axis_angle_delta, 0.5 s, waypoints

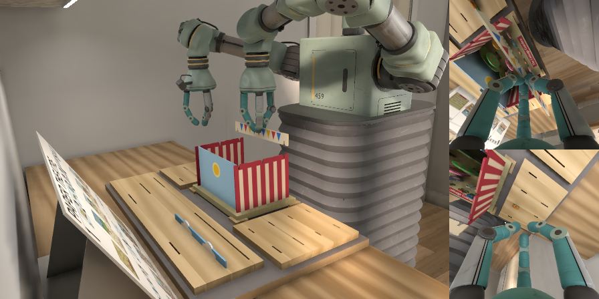R 416 -206 191, 0 0 -100, 1 -100 0, 15, tips 0 -16 147, 13 8 147, -13 7 147. L 359 0 200, 0 0 -100, -100 0 0, 0, tips 0 9 147, 6 -4 146, -6 -4 146. Base. Camera 878 736 408, -47 -83 -28, -86 50 -4

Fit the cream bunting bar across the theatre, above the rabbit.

right position: 0.0 0.1 0.0; rotation: -0.99 0.15 0.04 0.1; gripper: 1.5; thumb: 0.0 0.0 0.0; index: 0.0 0.0 0.0; middle: 0.0 0.0 0.0
left position: -0.6 -0.3 -0.8; rotation: -0.67 0.75 -0.04 0.3; gripper: 0.1; thumb: 0.0 -1.4 -0.8; index: -1.3 1.2 -1.0; middle: 1.3 1.2 -1.0
base: 0.0 0.0 0.0
